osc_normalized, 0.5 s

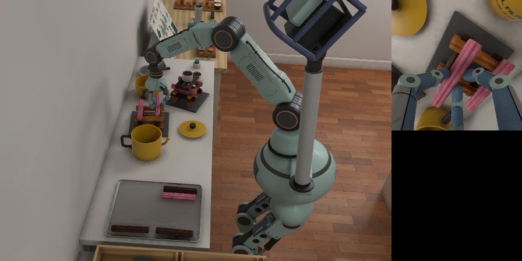R 545 -137 965, 0 1 -100, 98 21 0, 24, tips 0 -22 147, 16 10 146, -16 10 145. Base. Camera 134 1317 2036, 12 -77 -63, -98 -19 5

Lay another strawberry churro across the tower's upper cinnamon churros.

[-0.007, 0.004, -0.118, 0.000, 0.000, 0.000, 0.64, 0.000, -0.034, 0.003, 0.035, 0.026, 0.009, -0.031, 0.020, 0.006, 0.000, 0.000, 0.000]
